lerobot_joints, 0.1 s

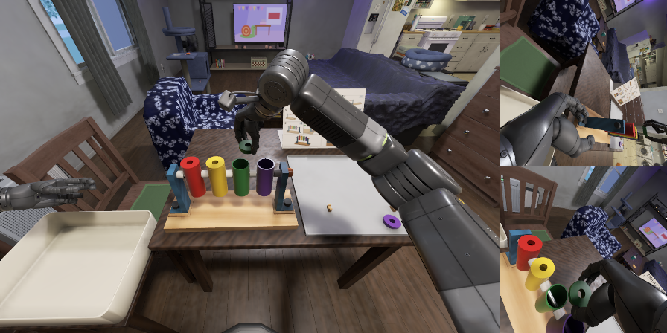R joints 89 17 -58 91 60 -91 35, 545 9 289, 0 0 -100, 87 49 0, 44, tips 15 16 124, 25 75 125, 6 75 125, -10 43 55, -22 42 50. L joints 25 71 -12 62 141 -80 31, 462 473 200, 1 -100 0, -82 -1 57, 34, tips 15 -22 124, 23 -72 126, 6 -72 125, -10 -40 66, -21 -39 59. Torso joints 234. Base. Head 0 36. Camera 128 3 579, 74 0 -67, 0 -100 0
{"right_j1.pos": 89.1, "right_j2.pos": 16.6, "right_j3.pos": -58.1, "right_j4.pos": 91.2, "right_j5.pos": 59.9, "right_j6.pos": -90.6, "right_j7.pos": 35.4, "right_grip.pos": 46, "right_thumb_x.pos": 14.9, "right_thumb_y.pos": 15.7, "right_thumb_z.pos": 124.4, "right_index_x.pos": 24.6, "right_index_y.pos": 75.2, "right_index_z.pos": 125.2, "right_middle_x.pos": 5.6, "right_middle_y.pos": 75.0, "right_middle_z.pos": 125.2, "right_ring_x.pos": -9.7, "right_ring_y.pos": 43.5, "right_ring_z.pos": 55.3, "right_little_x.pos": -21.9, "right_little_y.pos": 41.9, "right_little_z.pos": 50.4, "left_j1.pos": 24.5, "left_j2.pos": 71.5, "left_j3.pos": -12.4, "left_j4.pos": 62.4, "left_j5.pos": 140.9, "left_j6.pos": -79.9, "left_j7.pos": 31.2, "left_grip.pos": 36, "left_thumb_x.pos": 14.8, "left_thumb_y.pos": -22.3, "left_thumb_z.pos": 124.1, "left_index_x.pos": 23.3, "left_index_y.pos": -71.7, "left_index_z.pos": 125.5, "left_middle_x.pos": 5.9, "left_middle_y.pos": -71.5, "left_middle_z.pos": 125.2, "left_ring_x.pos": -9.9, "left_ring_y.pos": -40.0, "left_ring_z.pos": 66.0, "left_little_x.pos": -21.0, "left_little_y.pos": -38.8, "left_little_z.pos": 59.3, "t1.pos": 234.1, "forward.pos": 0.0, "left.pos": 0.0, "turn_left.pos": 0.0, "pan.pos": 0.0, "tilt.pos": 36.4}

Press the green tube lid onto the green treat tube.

{"right_j1.pos": 87.9, "right_j2.pos": 15.2, "right_j3.pos": -58.7, "right_j4.pos": 94.6, "right_j5.pos": 59.9, "right_j6.pos": -91.3, "right_j7.pos": 37.5, "right_grip.pos": 31, "right_thumb_x.pos": 17.2, "right_thumb_y.pos": 45.9, "right_thumb_z.pos": 117.2, "right_index_x.pos": 22.6, "right_index_y.pos": 60.2, "right_index_z.pos": 122.3, "right_middle_x.pos": 5.6, "right_middle_y.pos": 60.7, "right_middle_z.pos": 121.1, "right_ring_x.pos": -9.8, "right_ring_y.pos": 43.7, "right_ring_z.pos": 55.2, "right_little_x.pos": -21.5, "right_little_y.pos": 41.9, "right_little_z.pos": 50.4, "left_j1.pos": 24.6, "left_j2.pos": 71.4, "left_j3.pos": -12.5, "left_j4.pos": 62.5, "left_j5.pos": 140.8, "left_j6.pos": -79.8, "left_j7.pos": 31.3, "left_grip.pos": 36, "left_thumb_x.pos": 14.5, "left_thumb_y.pos": -22.5, "left_thumb_z.pos": 124.0, "left_index_x.pos": 23.1, "left_index_y.pos": -71.5, "left_index_z.pos": 125.6, "left_middle_x.pos": 5.8, "left_middle_y.pos": -72.0, "left_middle_z.pos": 125.3, "left_ring_x.pos": -9.9, "left_ring_y.pos": -40.1, "left_ring_z.pos": 66.2, "left_little_x.pos": -20.6, "left_little_y.pos": -38.7, "left_little_z.pos": 58.8, "t1.pos": 234.0, "forward.pos": 0.0, "left.pos": 0.0, "turn_left.pos": 0.0, "pan.pos": 0.0, "tilt.pos": 36.4}
